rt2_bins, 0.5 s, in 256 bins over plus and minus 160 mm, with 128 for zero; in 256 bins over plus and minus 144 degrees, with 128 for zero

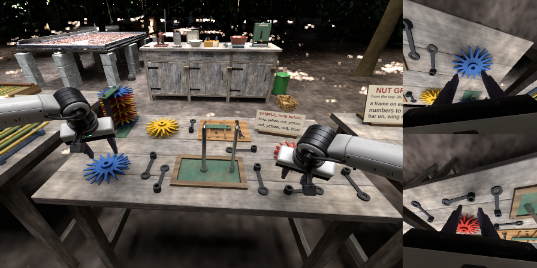R 661 -98 74, 50 -5 -87, 10 99 0, 46. L 511 536 113, 33 29 -90, -65 76 0, 67. Base. Camera 153 32 528, 78 29 -55, 35 -94 0

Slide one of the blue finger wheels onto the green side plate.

0 128 128 128 128 128 128 164 142 154 111 129 126 131 122 128 128 128
